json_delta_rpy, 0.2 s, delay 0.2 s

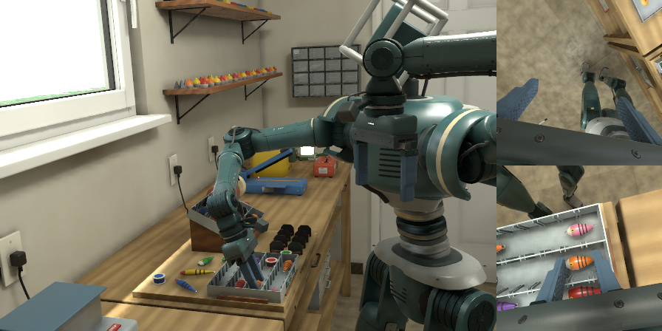R 386 -125 51, -29 23 -93, 63 78 0, 37. L 314 274 375, 0 0 -100, 0 -100 0, 110. Base. Camera 831 946 603, -37 -90 -22, -92 39 -5

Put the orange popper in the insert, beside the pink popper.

{"right": {"position": {"x": 0.3, "y": -0.1, "z": -5.3}, "grip": 0.00}}
